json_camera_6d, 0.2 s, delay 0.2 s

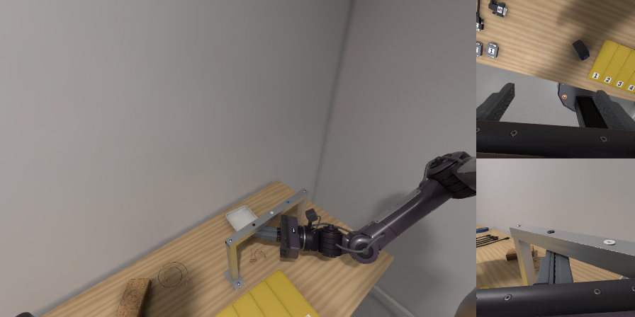R 48 211 618, -99 -9 12, 15 -54 83, 0. L -203 264 208, 4 84 55, 68 -42 60, 110. Base. Camera 671, -4 -84 -55
{"right": {"position": [0.048, 0.211, 0.618], "rotation": [0.012, -0.835, -0.550, 0.148, -0.543, 0.827], "gripper": 0.000}, "left": {"position": [-0.203, 0.264, 0.208], "rotation": [-0.731, -0.348, 0.586, 0.681, -0.425, 0.597], "gripper": 0.110}, "base": [0.000, 0.000, 0.000]}

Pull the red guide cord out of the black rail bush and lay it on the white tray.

{"right": {"position": [0.045, 0.212, 0.621], "rotation": [0.005, -0.824, -0.566, 0.350, -0.529, 0.773], "gripper": 0.000}, "left": {"position": [-0.203, 0.264, 0.208], "rotation": [-0.731, -0.347, 0.587, 0.681, -0.425, 0.597], "gripper": 0.110}, "base": [0.000, 0.000, 0.000]}
